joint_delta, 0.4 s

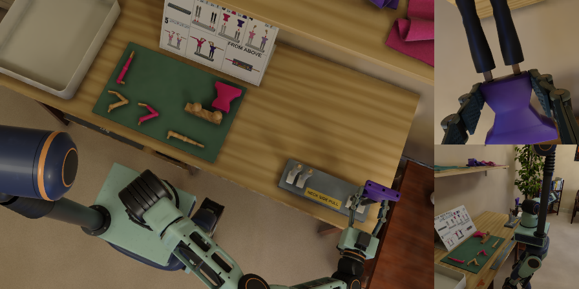R joints 115 85 48 68 41 60 -128, 314 -604 191, 100 -1 -8, 1 100 0, 65. Torso joints 379. Base. Camera -48 -233 1481, 25 10 -96, 39 -92 0

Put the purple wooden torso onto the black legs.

R498508498494498501496490 B500500500
